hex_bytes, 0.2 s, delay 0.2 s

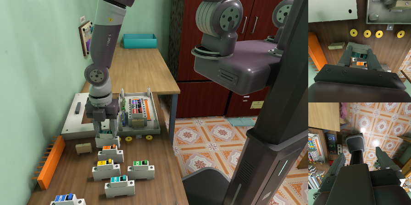R 337 132 1029, 0 100 0, 89 0 46, 94. L -156 415 483, 1 100 0, 100 -1 -5, 44. Base. Camera 502, 1 52 86, 100 -2 0

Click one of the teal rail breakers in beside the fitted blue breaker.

7FD8048008008008000009D78767077F78027B1A2D800800800
